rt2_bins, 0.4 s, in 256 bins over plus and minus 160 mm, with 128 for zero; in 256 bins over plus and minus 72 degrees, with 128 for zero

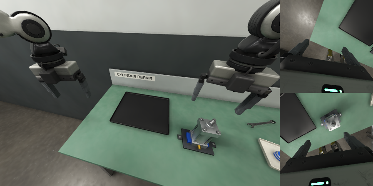R 328 -240 272, 0 0 -100, -47 -88 0, 110. L 396 254 253, 0 0 -100, 0 -100 0, 110. Base. Head 0 40. Camera 125 -1 485, 76 -1 -64, -1 -100 0

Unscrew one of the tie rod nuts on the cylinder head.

0 129 128 128 128 128 129 0 127 128 128 128 128 128 0 129 128 125 128 128
